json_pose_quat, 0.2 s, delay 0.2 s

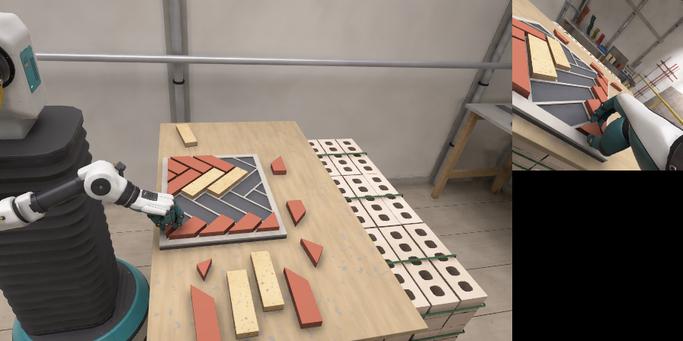R 421 -312 940, 26 -5 -97, 97 -3 26, 18, tips 15 27 125, 24 61 125, 7 60 126, -10 43 55, -22 42 51. Base. Camera 462 -1025 1616, 21 80 -57, 98 -21 8
{"arm": {"position": [0.421, -0.312, 0.940], "rotation": [0.107, 0.712, 0.690, 0.077], "gripper": 0.018, "thumb": [0.015, 0.027, 0.125], "index": [0.024, 0.061, 0.125], "middle": [0.007, 0.060, 0.126], "ring": [-0.010, 0.043, 0.055], "little": [-0.022, 0.042, 0.051]}, "base": [0.000, 0.000, 0.000]}

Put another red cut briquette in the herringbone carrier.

{"arm": {"position": [0.422, -0.312, 0.947], "gripper": 0.021, "thumb": [0.015, 0.025, 0.125], "index": [0.024, 0.063, 0.126], "middle": [0.007, 0.062, 0.126], "ring": [-0.010, 0.044, 0.055], "little": [-0.021, 0.041, 0.051]}}
